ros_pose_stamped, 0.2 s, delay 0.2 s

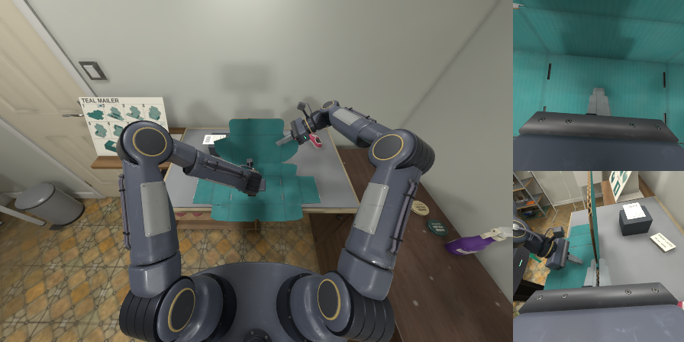R 606 -96 1106, -5 81 -58, 100 0 -9, 2. L 497 17 929, 50 -1 -87, -1 -100 1, 0. Base. Head 0 50. Camera 50 -1 1587, 64 0 -77, 0 -100 0
right_pose: {position: {x: 0.6056, y: -0.0957, z: 1.1063}, orientation: {x: -0.643, y: -0.613, z: -0.294, w: 0.353}}
right_gripper: {position: 0.0025}
left_pose: {position: {x: 0.4972, y: 0.0171, z: 0.9286}, orientation: {x: 0.966, y: -0.004, z: 0.258, w: 0.004}}
left_gripper: {position: 0.0000}
base: {forward: 0.0000, left: 0.0000, turn_left: 0.000}
head: {pan: 0.000, tilt: 0.879}

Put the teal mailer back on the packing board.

right_pose: {position: {x: 0.5613, y: -0.0960, z: 1.1053}, orientation: {x: -0.608, y: -0.646, z: -0.361, w: 0.286}}
right_gripper: {position: 0.0001}
left_pose: {position: {x: 0.4973, y: 0.0176, z: 0.9260}, orientation: {x: 0.966, y: -0.003, z: 0.257, w: 0.003}}
base: {forward: 0.0000, left: -0.0001, turn_left: 0.000}
